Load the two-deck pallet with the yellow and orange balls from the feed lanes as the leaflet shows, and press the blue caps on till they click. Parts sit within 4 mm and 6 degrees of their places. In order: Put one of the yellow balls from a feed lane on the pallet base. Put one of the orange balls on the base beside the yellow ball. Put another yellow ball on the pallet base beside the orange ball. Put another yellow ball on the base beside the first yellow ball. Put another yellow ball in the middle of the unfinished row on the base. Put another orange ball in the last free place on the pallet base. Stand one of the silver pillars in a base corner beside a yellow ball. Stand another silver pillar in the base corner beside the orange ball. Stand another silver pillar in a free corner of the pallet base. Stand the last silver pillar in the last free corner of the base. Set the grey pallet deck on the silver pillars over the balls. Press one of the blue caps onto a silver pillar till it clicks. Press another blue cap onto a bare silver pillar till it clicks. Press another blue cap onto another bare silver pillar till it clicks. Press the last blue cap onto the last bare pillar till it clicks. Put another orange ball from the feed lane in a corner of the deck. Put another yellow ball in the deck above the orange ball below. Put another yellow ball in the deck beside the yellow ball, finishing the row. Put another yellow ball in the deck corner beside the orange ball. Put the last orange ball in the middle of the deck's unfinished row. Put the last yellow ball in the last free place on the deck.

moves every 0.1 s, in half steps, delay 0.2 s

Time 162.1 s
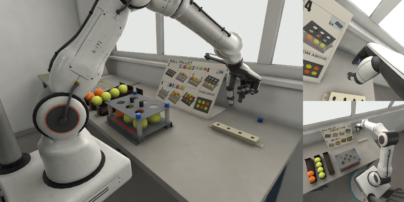C522 R598581441498600501589502545022t521536676i521597678m509562605r486557594l470556585e488476376

R578538492500526496500
R567536499499524494500
R552534507499520494500
R539530510499514494500
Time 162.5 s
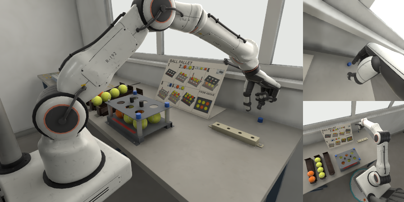C522 R620590438498600501598502522022t521536676i521597678m509562605r486557594l470556585e504493382

R524524510498510496500
R513516510499506497500
R505508508
hold
